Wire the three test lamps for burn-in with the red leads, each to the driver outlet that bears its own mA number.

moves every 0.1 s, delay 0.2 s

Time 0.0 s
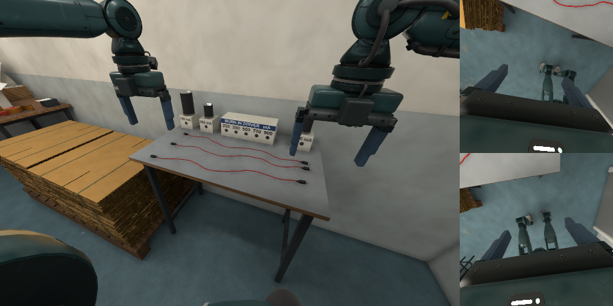C534 R549544310500600500596500471110e605503262 L449543346501600500596499471110e403492287 E517534

hold
B502501500
B506505499
B513510499
B520514498
B526518498
B531522497
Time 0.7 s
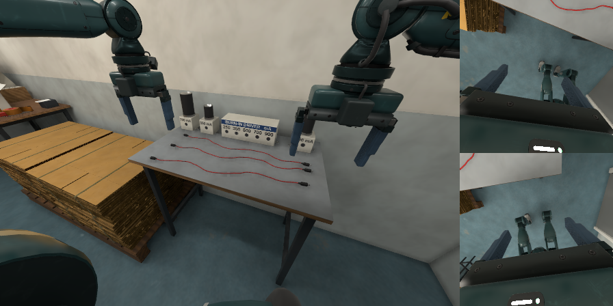C534 R549544310500600500596500471110e605503262 L449543346501600500596499471110e403492287 E517534

B536526497
B541530496
B545532496
B548534496
B549535496
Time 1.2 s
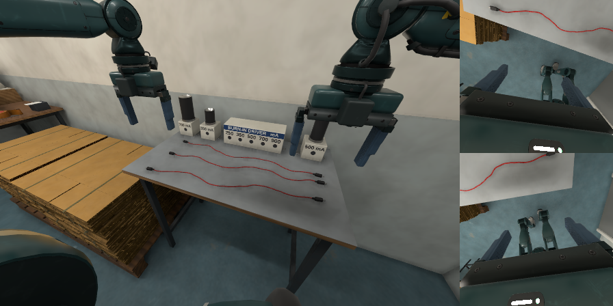C534 R549544310500600500596500471110e605503262 L449543346501600500596499471110e403492287 E517534

B550536495
B551537495
B551537495
B550535496
B548534496
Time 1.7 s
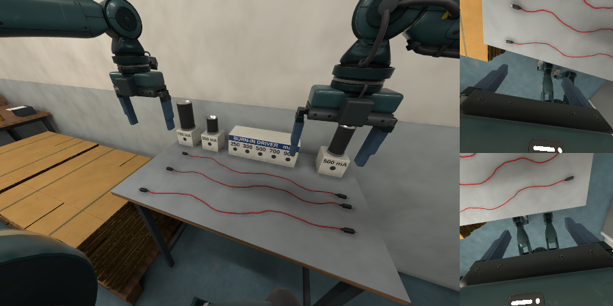C534 R549544310500600500596500471110e605503262 L449543346501600500596499471110e403492286 E517534

B544532496
B541530496
B537526497
B532523497
B526519498
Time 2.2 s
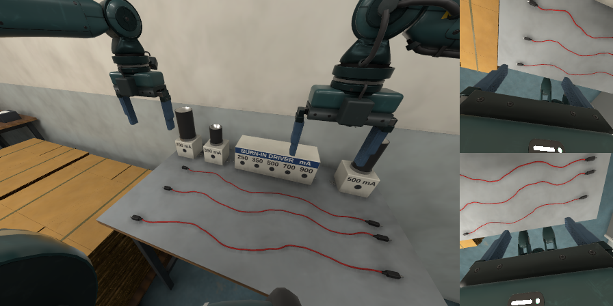C534 R549544310500600500596500471110e605503262 L449544346501600500596499471110e403492286 E517534

B520515498
B514510499
B508505499
hold
hold
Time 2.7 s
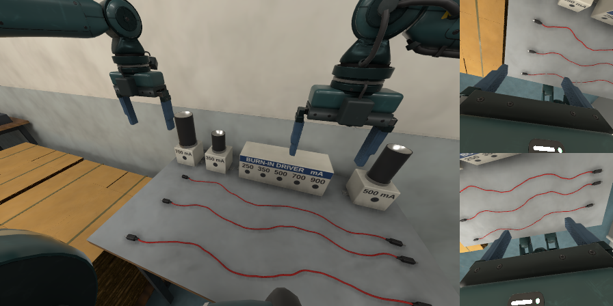C534 R549544310500600500596500471110e605503262 L449544346501600499596499471110e403492286 E517534

hold
hold
hold
E493505
E473519
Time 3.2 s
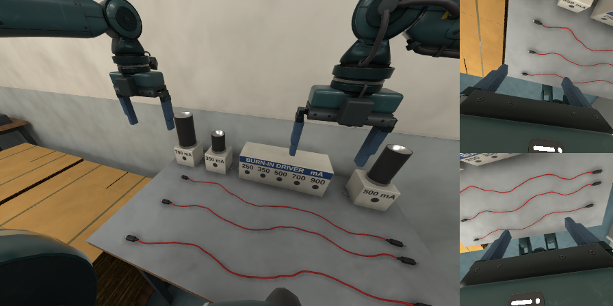C534 R549544310500600500596500471110e605503262 L449543346501600500596499471110e403492286 E517534

E448537
E435547
E444540
hold
hold
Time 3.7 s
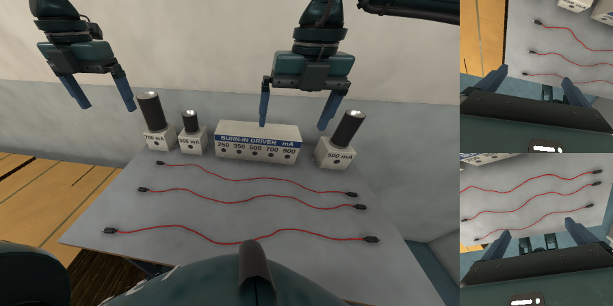C544 R526540322500600500600500497110e592498289 L420539330501600500600499496110e391488261 E502545

hold
hold
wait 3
R500498500 L500498500
R500491500e500491500 L500491500e500491500
R500483500e500482500 L500483500e500482500
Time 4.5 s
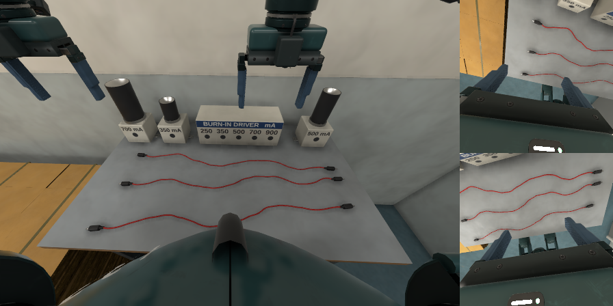C546 R523539323500600500600500500110e590498292 L417539328501600500600499500110e390488258 E500546

R500480500e500479500 L500480500e500479500
R500484500e500483500 L500484500e500483500
R500491500e500490500 L500491500e499490500
L500497500
hold
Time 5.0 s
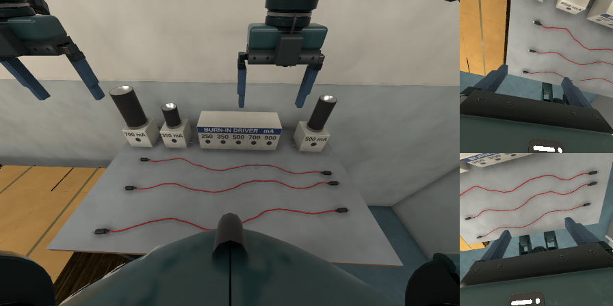C546 R523540323500600500600500500110e590498292 L417539328501600500600499500110e390488258 E500546

hold
R500499500
hold
L499500500
L496500499500498500500
L490499498501495500500
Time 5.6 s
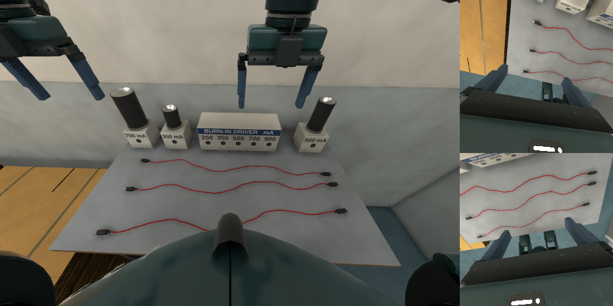C546 R523539323500600500600500500110e591498292 L417539328501600500600499499110e390488258 E500546

L484499496501492501500
L478499494502489501500
L473500492502486500500
L468501490502484500500
L464503487502481500500e488508479
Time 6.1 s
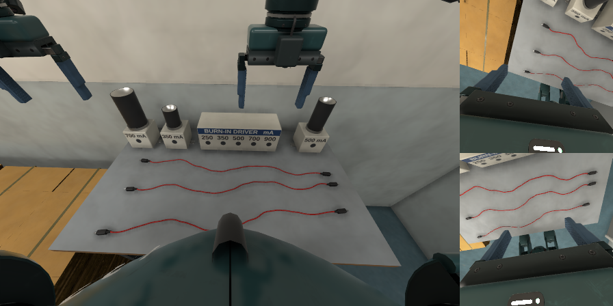C546 R523539323500600500600500500110e591498292 L405538325500600503598499520110e385490252 E500546

L463506485502479500500
L463510483501478499500
L462515481500476498500
L464519481500475497500
L468524482500475497500
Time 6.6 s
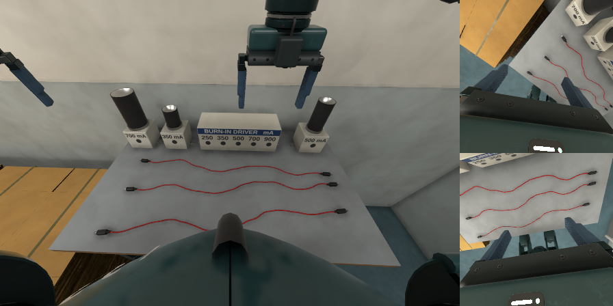C546 R523540323500600500600500500110e591498292 L387543317501600505584497555110e377499240 E500546

L473529483499476496500
L480533486498477496500e487534488
L487537490497478496500e488537494
L494539495496479495500e490538500
L501540500495481496500e492539506
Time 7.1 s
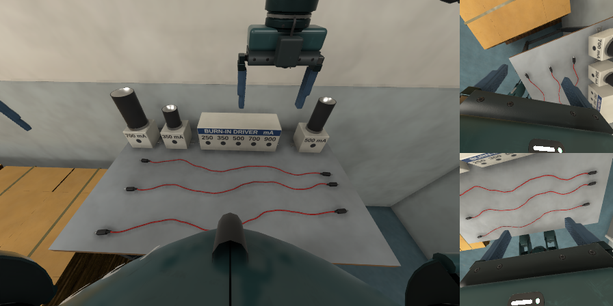C546 R523540323500600500600500500110e591498292 L374560309507600504551493586110e369517233 E500546

L508540505495483497500e494538512
L515538510495486498500e496535517
L521536515495489500500e500535522
Re500500500 L525533518495491502500e502530528
L528529520495492504500e504523531
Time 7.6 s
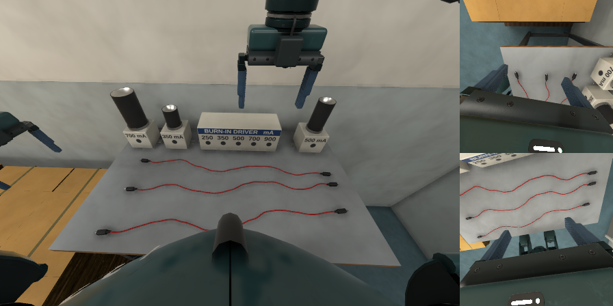C546 R523539323500600500600500500110e591498292 L380581313511599497523500597110e367538240 E500546

L531524523496494506500e507519535
L531520523498497507500e509514535
L529514522499498509500e510507533
L527509521500498510500e511503532
L524505520501499511500e512500531
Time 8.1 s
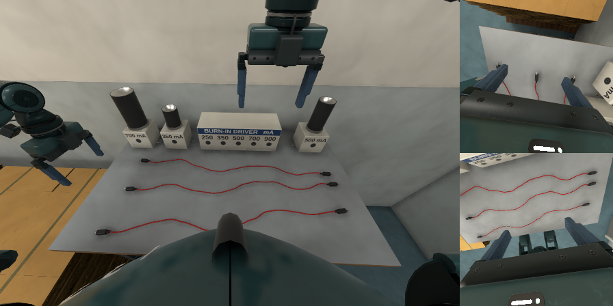C546 R523539323500600500600500500110e591498292 L398594326498600492513508599110e371547258 E500546

L522503519502499511500e512498528
L519499518504499511500e511494524
L516497516504500510500e511492522
L514496514504500509500e511492520
L511495513504500509500e510493517
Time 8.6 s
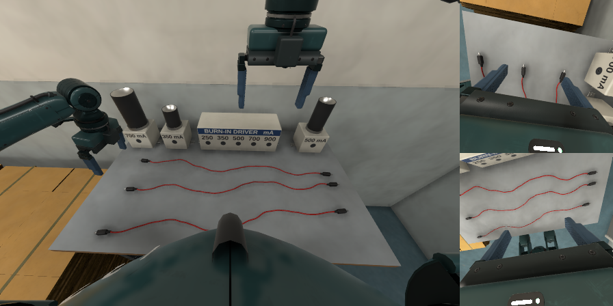C546 R523540323500600500600500500110e591498292 L408594335479598496510506599110e378545273 E500546

L509495510504500507500e508493513
L506496508503500506500e507493511
L504496506502500504500e504494506
L502497503502500502500
L501500501501500501500
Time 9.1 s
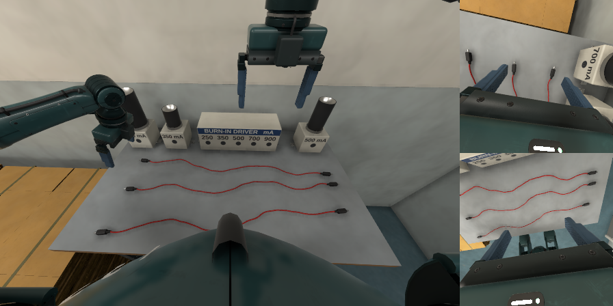C546 R523540323500600500600500500110e591498292 L412592340467594502509501600110e382541280 E500546

hold
hold
hold
R508503501501504499460
R517507502501508499460 L500500501
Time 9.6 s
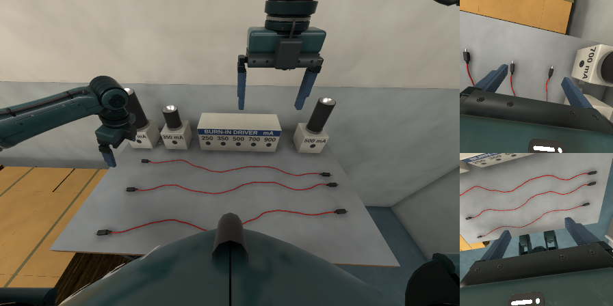C546 R523540323500600500600500500110e591498292 L412592340466594503509500600110e382542281 E500546

R527511504502512498460 L500501503
R535515505503516497460 L501502504500500500460
R537516505503517497460 L501504505500500500460
R536516505502517497460 L500504505500500500460
R535517505502518497460 L500505507500500500460
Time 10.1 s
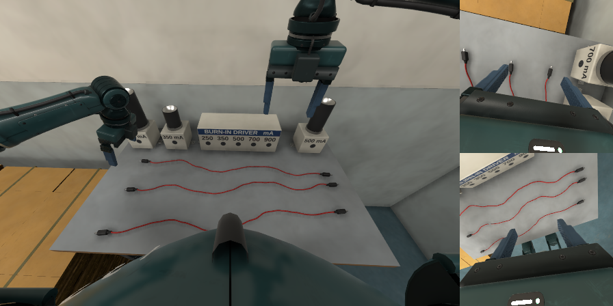C546 R540548325505600504596497472069e601502287 L412593342466594503509500600094e383542282 E500546

R536519506503518496468e519508486 L501507509500500500460
R537520506503518496500e518508486 L501508509500500500460
R537520506503518497500e518510487 L500507508500500500461
R536522505503518497500 L500508509
R535523505503518496500 L501511510
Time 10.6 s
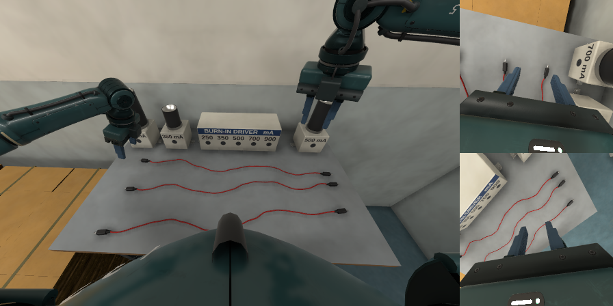C546 R560558328512599506580494441032e612506280 L413596347466594503509500600049e386543284 E500546

R532523506503517496500 L501510510
R530524506503517497500 L500509508
R530526506503517497500 L500510508
R530528506503518497500 L500512508e505501505
R529529506503518496500 L500512507
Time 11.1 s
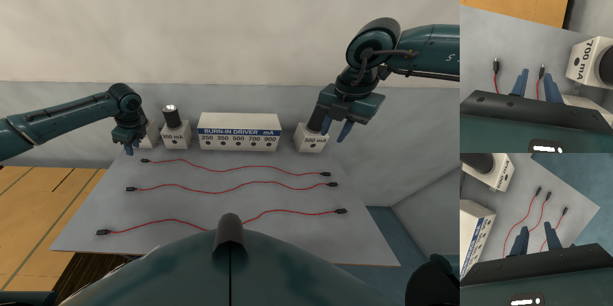C546 R576570331520598506559493419032e619514276 L413602351466594503509500600033e389545288 E500546

R526531506503518496500 L500510506
R523533506503518497500 L500510505
R522534507503518497500e500508503 L500510505
R519534507503517497500 L501508504
R514534506503517497500 L500507503
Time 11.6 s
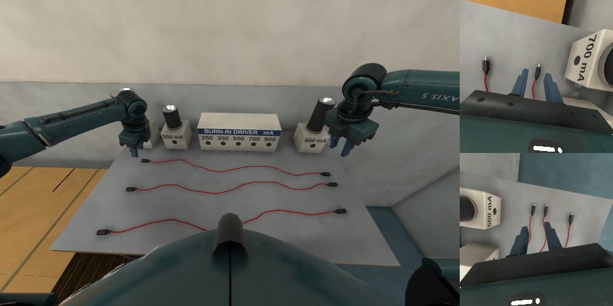C546 R592590335528596502523495403032e621520276 L413608355466594503509500600033e391547290 E500546

R511536506503517497500 L500506502
R508536506504516497500 L500505501
R505528504503512497500 L500503501
R502518502502508498500
R500510502501505499500 L500501500
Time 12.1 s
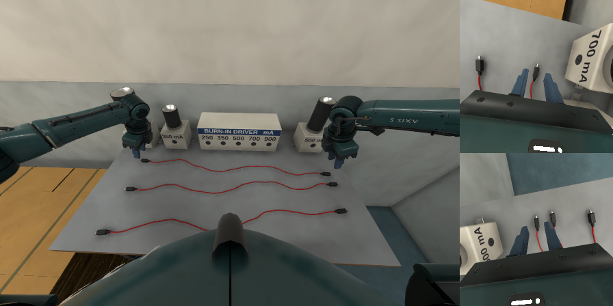C546 R596606338533594498497500400032e618526282 L413610355466594503509500600033e392548290 E500546

R500506501
R500503501500501500500
hold
hold
hold
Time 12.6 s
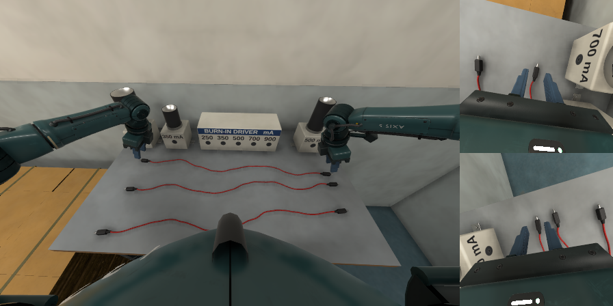C546 R596609338534594497492500400032e617528284 L413611355466594503509500600033e392548290 E500546

hold
R500506499 L500505501500501501500
R500513498500500501500 L501512501
R501521499e501515501 L501521501499501500500
R501525499500501500500 L500525501
R500520499 L501519500
R500510500 L501510500
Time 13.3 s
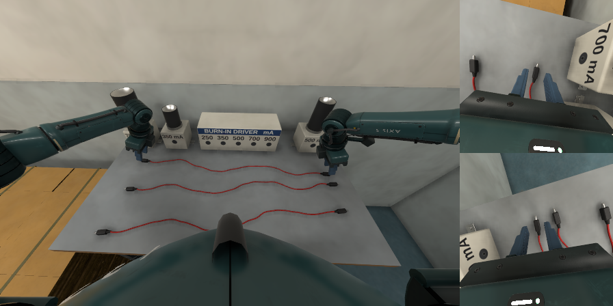C546 R597616338533594497491500400032e617533284 L413617356466594503510501599033e394552291 E500546

R500504499 L500504500
R500503500 L500502500
hold
hold
R500499500500500500468 L500500500500500500468
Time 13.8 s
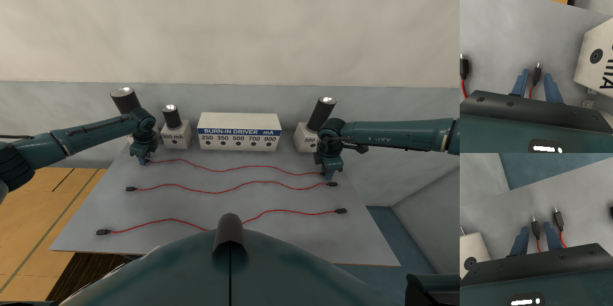C546 R597621338533594497491500400032e616534285 L413622356466594503510501599033e394553291 E500546

hold
hold
hold
hold
hold
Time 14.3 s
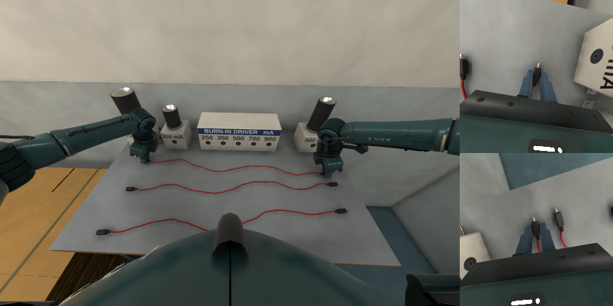C546 R597621338533594497491500400013e617534285 L413622356466594503510501599013e394553291 E500546

hold
hold
R499494500500497500500 L500496500500503500500
R497486501500493500500 L500491500500506500500
R491478501501489500500 L500487499501510500500e492490495
R484475500500485500500 L501486499500514500500
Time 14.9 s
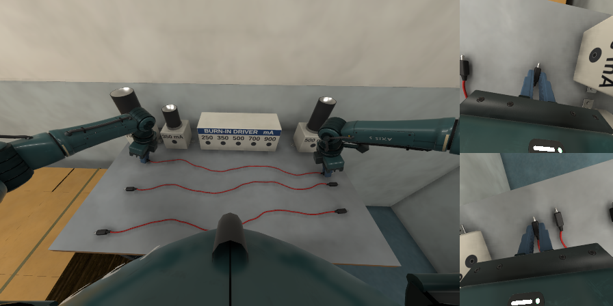C546 R596618338533594499496500400012e617533284 L413620356466594504515501599012e393552291 E500546

R474477501500483500500 L502487498500516500500
R466480502500482500500 L502488498500517500500
R463484501500482500500 L503489497499517500500
R462488501500483500500 L505490497499517500500
R461491502500482500500 L506490497500517500500
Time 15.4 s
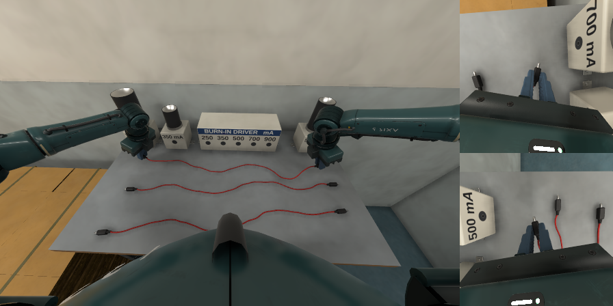C546 R581606338532594510527501404012e615528286 L415613355469594514543501590012e388548287 E500546

R459491503500482500500 L506490497500516499500
R458492502500482501500e479492516 L507491498500516499500
R458493503500481501500 L509491498500517500500
R459495503500482500500 L509492498500517500500
R460496503500483500500 L510493498500517500500e496493496
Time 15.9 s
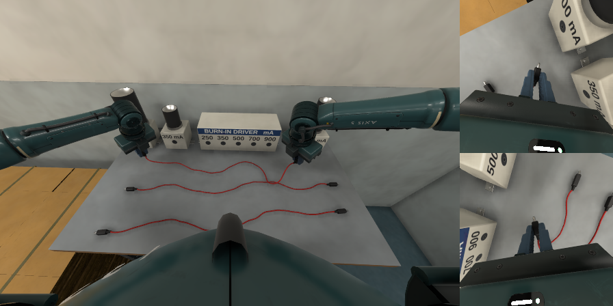C546 R559601340527594521559501419012e605524294 L418608353475594524570500572012e384546283 E500546

R459497504500482500500 L511493499500517500500
R458497504500482501500 L512494499500517500500
R457498505500481501500 L512495500500517500500
R458499506500481500500 L512496502500516500500
R459500507500482500500 L512497504500516499500
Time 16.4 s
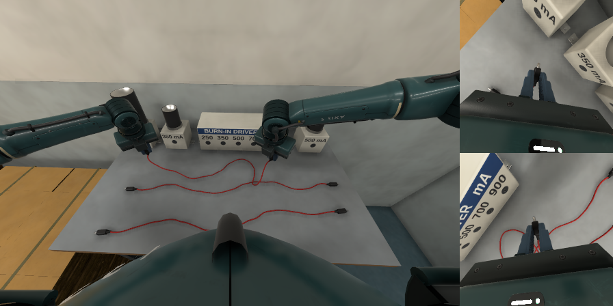C546 R534600343517594529585501447012e592523302 L425604353485594531591501542012e383544281 E500546

R460501508500483500500 L512499505500517499500
R460502510501483501500 L510502506500517500500
R460504513501482501500 L509503508500517500500
R465506517500482500500 L507504510500517500500
R471508519500484500500 L506504510500516500500
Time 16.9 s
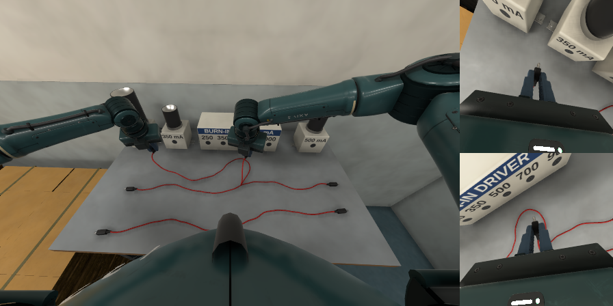C546 R514601347508594533597501475012e577526308 L430604356495594534599500515012e383544281 E500546

R481508516501488501500 L503503507500511500500
R491506512501492501500 L502502504500506500500
R496504508500495500500 L501501502500504500500
R498503506500497500500 L500501501
R499501503 L499501501500501500500
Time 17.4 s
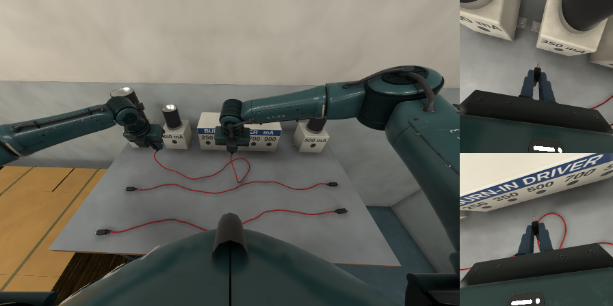C546 R504604356501594534600501496012e570530310 L432605359501594534600500495012e384545282 E500546

R500500501 L500500500
hold
hold
hold
R492505502 L508505502
R484510506 L516511504e510501512
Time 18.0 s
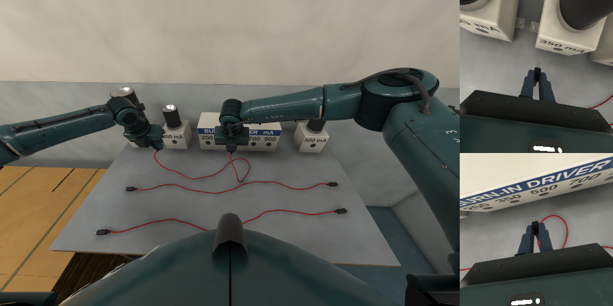C546 R504605356500594535600501496012e570531310 L433606359502594534600500495012e384545282 E500546

R480514510500500499500 L520514508
R481513514 L520512512
R488509515 L514509514
R495504515 L507505514
R498501513 L503501512
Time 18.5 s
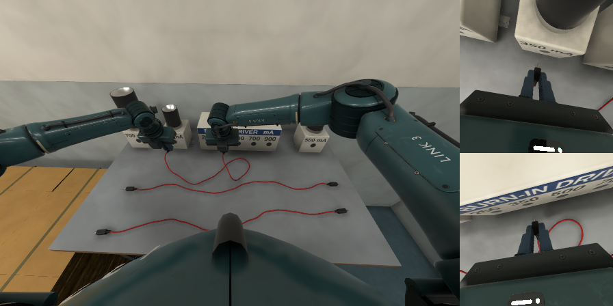C546 R495610363501594534600500496012e558536311 L442612365501594534600500495012e391547290 E500546

R499500511 L502500510
R500500510 L501500511
R501500511 L500500511
R501499512 L501500512
R501499513 L501500513
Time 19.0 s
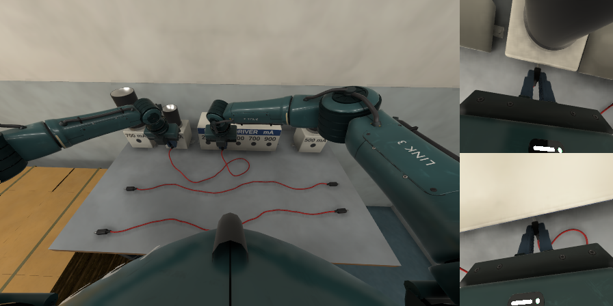C545 R495611368501594533600500496012e555539311 L442612370501594533600500495012e395548294 E500546

R501499512 L500500512
hold
hold
hold
R501499502 L500500503
R501499498 L500500498
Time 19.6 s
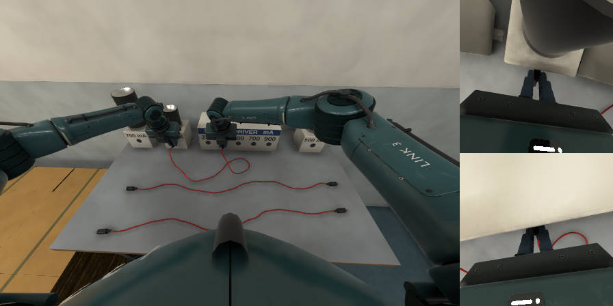C545 R495611370501594533600500496012e554539311 L442612371501595532600500495012e396548295 E500546

R501499497 L500500498
L500500498
hold
hold
R501499498500500500520 L500500498500500500520
hold
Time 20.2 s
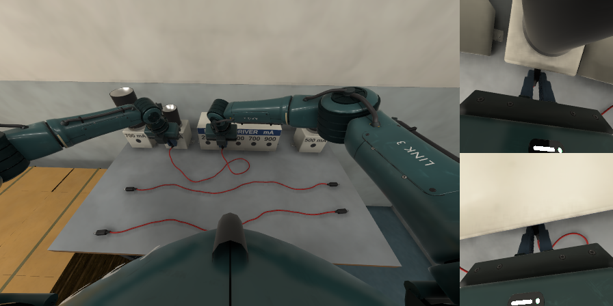C546 R495611369500594535600501496012e555538311 L442612370502594534600500495012e395548293 E500546

hold
hold
hold
hold
hold
